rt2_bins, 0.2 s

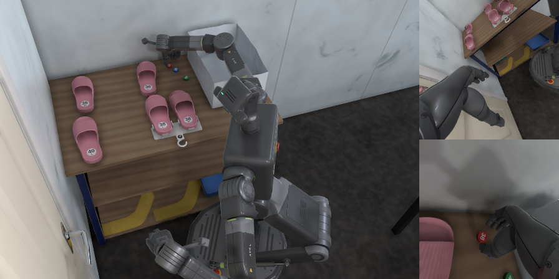R 516 -650 39, 0 0 -100, -8 -100 0, 43, tips 15 18 125, 21 76 125, 4 76 126, -12 77 122, -28 78 110. L 240 451 215, -1 2 -100, -56 83 2, 96, tips 15 11 123, 21 -105 125, 4 -104 125, -13 -105 121, -28 -103 103. Base. Camera 66 992 1487, 8 -63 -78, -98 -18 5

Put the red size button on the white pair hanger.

0 128 128 127 128 128 128 139 128 128 128 128 128 128 128 128 128 128 128 128 128 128 128 128 128 128 128 128 128 0 128 128 128 128 128 128 128 128 128 128 128 128 128 128 128 128 128 128
